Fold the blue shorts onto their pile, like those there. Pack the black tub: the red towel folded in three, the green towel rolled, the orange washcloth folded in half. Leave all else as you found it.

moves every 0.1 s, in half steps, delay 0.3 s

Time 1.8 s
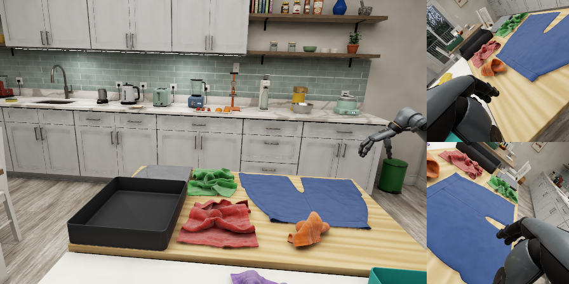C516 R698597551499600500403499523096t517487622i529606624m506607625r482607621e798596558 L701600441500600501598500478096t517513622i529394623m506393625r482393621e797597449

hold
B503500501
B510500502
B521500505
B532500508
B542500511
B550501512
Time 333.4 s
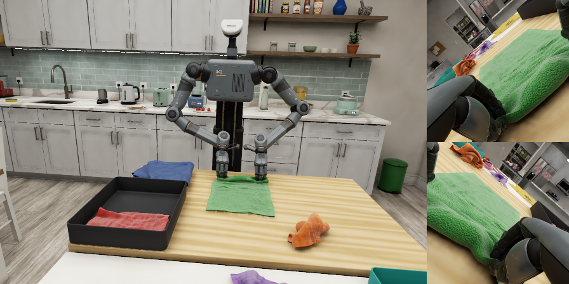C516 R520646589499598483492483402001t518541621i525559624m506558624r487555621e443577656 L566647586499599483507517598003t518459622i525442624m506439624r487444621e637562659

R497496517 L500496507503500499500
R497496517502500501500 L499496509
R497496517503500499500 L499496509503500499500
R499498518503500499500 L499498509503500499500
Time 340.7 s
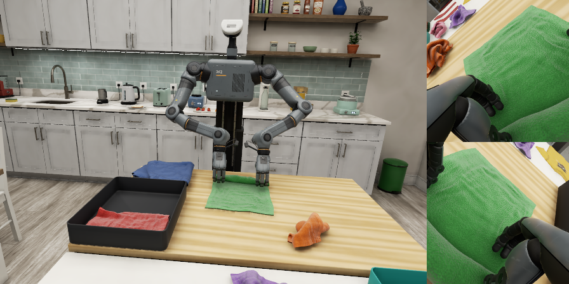C516 R517641571502597525493526404038t517520624i526574625m506574624r485575621e446573639 L563643566502597526507474596038t517480623i526426624m506426625r485425621e631558631

R501480510486500501500t500498500i500502500 L499480509483500502500t500502500i500498500m500499500
R500488512485500503500m500501500 L501490514483500502500m500499500r500499500
R502496517485500503500i500501500 L501494519486500501500
R502496520484500500500 L501494522486500501500
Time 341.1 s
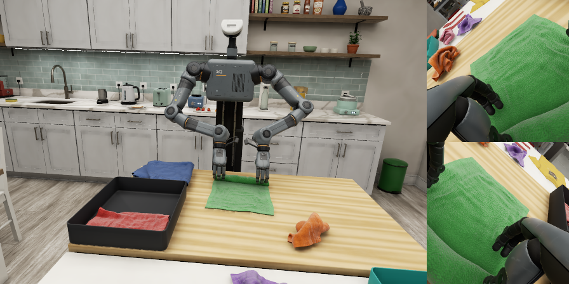C516 R517636571502599516493516402043t517517624i526576625m506577624r485577621e443572641 L563637566501599516507484598043t516483623i526423624m506423625r485423621e634558635

R502496524484500500500 L501496522483500502500
R501496526485500503500 L502496524483502502500e512500530
R503496527485500503500 L500496528485502503500e511498529
R503496527484500500500 L502498529486500501500e509500533
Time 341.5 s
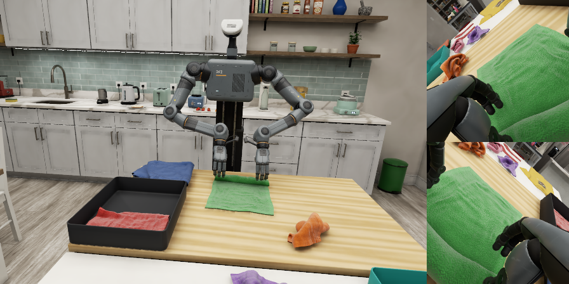C516 R517635575500600504493504400045t516516624i526577625m506578625r485577621e441574646 L564636569501600505507495600045t516484623i526423624m506422625r485423621e636559642

R502496529486500501500 L502498529486500501500
R503498527488500500500 L501498526487500502500
R502498520491500499500 L500498521490500501500
R501500514493500500500 L501500514493500500500
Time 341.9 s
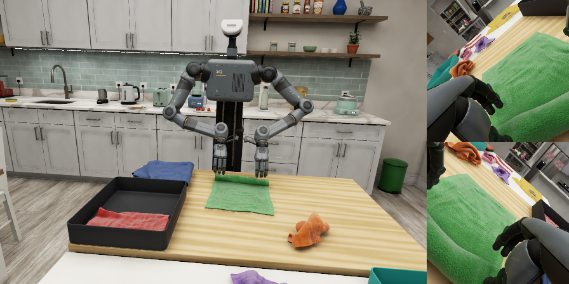C516 R517634580500600492493492401045t516516624i526577625m506578625r485577621e440574652 L564635575500600493507507599045t516484623i526422624m506422625r485423621e638558649

R500500507
hold
L500500500
hold
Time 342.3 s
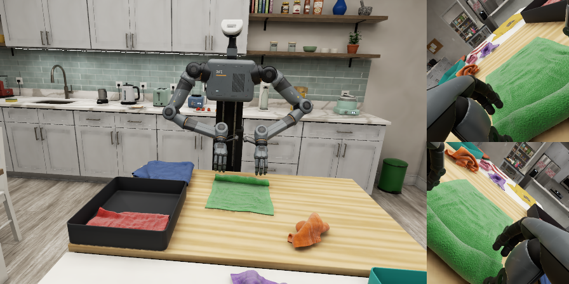C516 R518633584499599486493486401045t516516624i526577625m506578625r485577621e439575654 L564635578499599486507514599045t516484623i526422624m506422625r485423621e639559653

R500500500t500501500 Lt500499500
R501500503497500501500i500499500m500499500 L499500502498500499500i500501500m500501500
R502502504496500500500t500502500i500498500m500498500r500499500 L499502502496500500500t500498500i500502500m500502500r500502500
R503504506495500501500t501505500m500499500 L501504503495500501500t501496500m500501500
R503506506493500500500t500502500i500498500m500498500r500498500 L502504504492500502500t500498500m500502500r500502500
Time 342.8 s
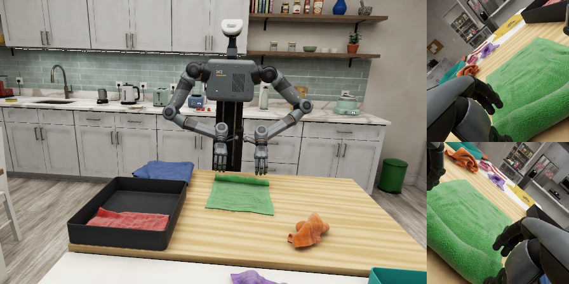C516 R518633584499599486493486401045t516517624i526577625m506578625r485577621e439575654 L564635578499599486507514599045t516484623i526423624m506422625r485423621e639559653

R503508506493500500500t500503500i500498500r500498500 L502506504493500500500t500497500i500501500
R503510506493500500500t500508499i500495500m500497500r500497500 L501510503493500500500t500492499i500505500m500503500r500502500
R501512505t500501500i500499500m500499500 L501512503495500501500t500499500i500500501m500501500
R501512505496500500500t500505499i500497500m500498500r500497500 L501512503495500501500t500495500i500503500m500502500r500503500
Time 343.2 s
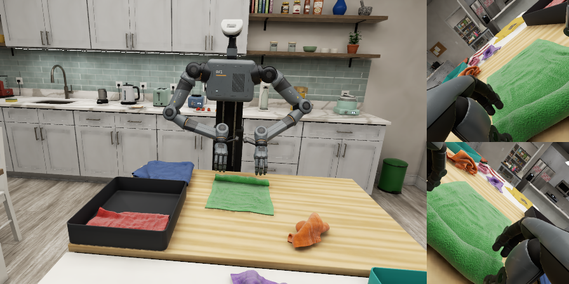C516 R518634585498598481493481402040t517520624i526575625m506576624r485576621e440576656 L564636579499598481507519598040t517481623i526424624m506424625r485425621e638560655

R502512504496500500500t500498500i500499500m500498500 L500514500t500502501m500502500
R501516503e500500496 L500514500497500501500t500498500i500504500r500502500
R499518502t500501500i500499500 L500516500t500501500i500501500m500502500
R500518500t500506499i500497499 L500518500t500501500
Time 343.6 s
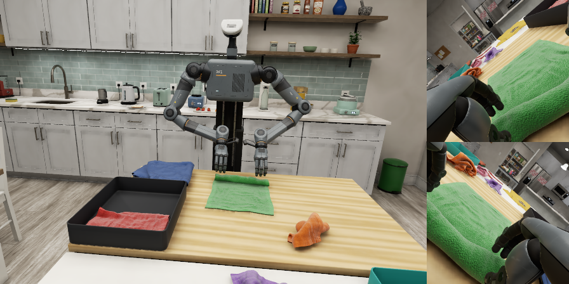C516 R519637586498597477493477403032t517524623i526572625m506573624r485573621e441576657 L564638579498597477507523597033t517476623i526427625m506427625r485427621e637561657

R500522500t500501500i500499500 L500522500
R500522500t500497500i500501500m500499500 L500524500
R500520500t500496501 L500520500
R500514500 L500514500
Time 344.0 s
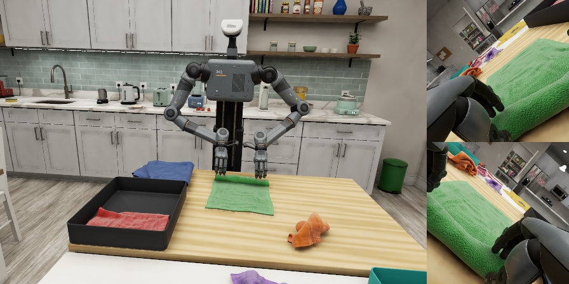C516 R519640586498597477493477403028t517526623i526570624m506572624r485572621e441577656 L564642579498597476507524597032t517477624i526429625m506429625r485428621e636563657

R500508500
hold
hold
L501500498
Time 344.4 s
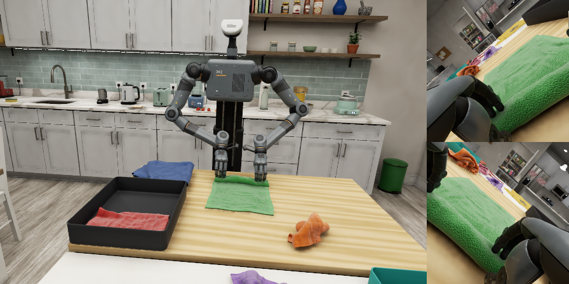C516 R519644586498597477493477403032t517523623i526571624m506571624r485572621e442577656 L564645579498597476507524597032t517477624i526429625m506429625r485428621e635564657

hold
R498502499 L500502500
L500504500
R500504500
R500504500 L499502497
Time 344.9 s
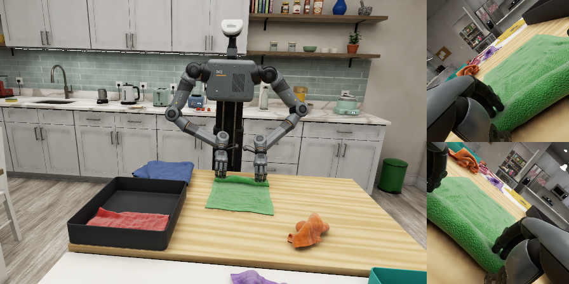C516 R519645586498597477493477403032t517523624i526571624m506571624r485572621e442577656 L565646579498597476507524597032t517477624i526429625m506429625r485428621e634564657

R501504498 L498504499
R499504497t500502500i500498500m500498500r500498500 L498504499t500498500i500502500m500502500r500502500
Rt500504499i500499500m500499500r501494500 L500504500t500495500m500501500r501506500
Rt501510498i500496499m500498499 L499504497t500498500m500501500r500502500
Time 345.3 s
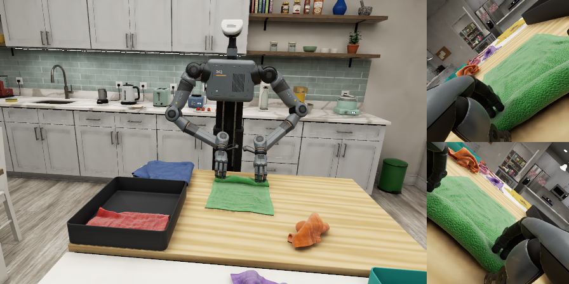C516 R519645586498597477493477403032t517523624i526571624m506571624r485572621e443577656 L564647579498597476507524597032t517477624i526429625m506429625r485428621e634565657

R500502500t500501500i500500501m500500501r500498500 Lm500501500
Rt500504500i500498500m500499500r500498500 Lt500499500i500503500m500503500r500501500
R500502500t500497501i500500501r500501500 L501502498t501494499m500501500r500505500
R499502497t500501500i500498500r500497500 L501504498t501487497i499507498m500503499
